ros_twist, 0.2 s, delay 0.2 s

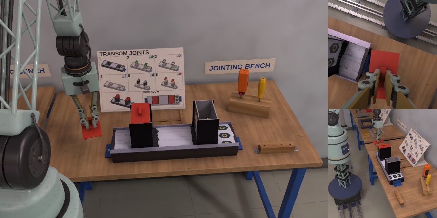R 419 259 183, 1 0 -100, -82 58 0, 12. Base. Camera -130 -600 993, 60 52 -61, 64 -77 -3

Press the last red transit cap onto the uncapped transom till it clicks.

twist: {linear: {x: 0.121, y: -0.123, z: 0.151}, angular: {x: 0.00, y: -0.02, z: -0.10}}
gripper: {position: 0.000}
cmd_vel: {linear: {x: 0.000, y: 0.000}, angular: {z: 0.00}}
